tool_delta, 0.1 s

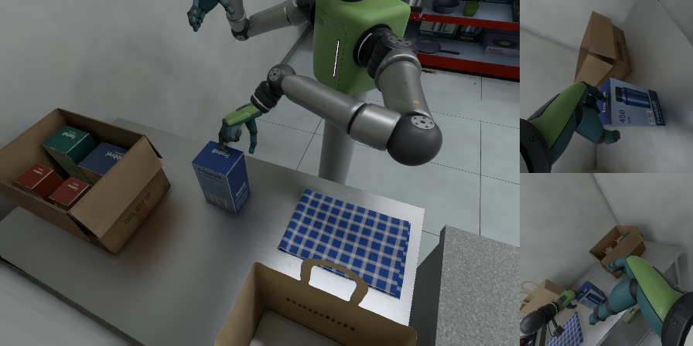R -172 362 919, 26 36 -90, -97 8 -25, 96, tips 15 -12 123, 21 106 124, 4 106 125, -13 107 122, -28 104 102. L -109 574 569, -15 90 -42, 99 12 -10, 45, tips 15 -6 125, 14 -88 125, 6 -44 74, -10 -40 66, -21 -39 59. Camera 783, -6 77 63, 100 8 0

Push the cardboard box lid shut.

R500500500 L492499485499500500506t500504500i501496500m500500500r500500500l501500499
